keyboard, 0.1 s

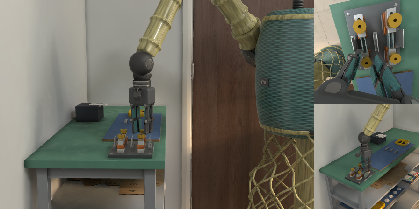R -53 321 1486, 1 100 0, -89 1 47, 33. Camera 394, 0 16 99, 100 0 0

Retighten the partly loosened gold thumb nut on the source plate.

> r4 q6
